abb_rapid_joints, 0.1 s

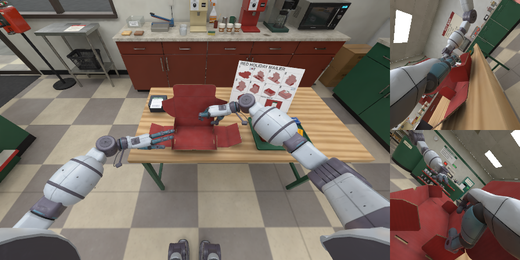R joints 50 36 -45 85 109 -59 -82, 685 -65 97, 16 47 -87, -7 89 46, 32, tips 27 20 132, 24 92 135, 8 54 93. L joints 11 44 -15 101 115 -46 -104, 569 214 45, 48 -47 -74, -5 83 -56, 35, tips 73 -128 91, 37 -177 119, 6 -190 126. Torso joints 542. Base. Head 0 52. Camera 136 1 714, 62 0 -79, 0 -100 0
T_ROB_R: MoveAbsJ [49.9,36.3,-45.1,84.5,109.0,-58.7,-82.4], vmax, fine, tool0;
T_ROB_R: g_MoveTo 32.3;
T_ROB_R: Set_thumb [26.6,20.5,132.3];
T_ROB_R: Set_index [24.5,92.0,134.9];
T_ROB_R: Set_middle [8.3,54.3,92.8];
T_ROB_L: MoveAbsJ [11.5,44.4,-15.3,101.4,114.9,-46.3,-103.6], vmax, fine, tool0;
T_ROB_L: g_MoveTo 35.0;
T_ROB_L: Set_thumb [73.2,-128.0,91.5];
T_ROB_L: Set_index [37.5,-177.3,119.1];
T_ROB_L: Set_middle [6.4,-189.6,125.8];
Set_torso [542.4];
Set_base [0.0,0.0,0.0];
Set_head [0.1,52.0];

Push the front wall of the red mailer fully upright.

T_ROB_R: MoveAbsJ [49.5,35.7,-44.8,83.4,109.7,-59.1,-83.8], vmax, fine, tool0;
T_ROB_R: g_MoveTo 37.1;
T_ROB_R: Set_thumb [28.1,16.0,132.8];
T_ROB_R: Set_index [24.7,92.2,135.4];
T_ROB_R: Set_middle [8.4,54.3,93.2];
T_ROB_L: MoveAbsJ [14.1,43.0,-17.2,97.4,115.3,-47.4,-104.8], vmax, fine, tool0;
T_ROB_L: g_MoveTo 34.8;
T_ROB_L: Set_thumb [73.4,-127.6,91.0];
T_ROB_L: Set_middle [6.3,-189.2,126.1];
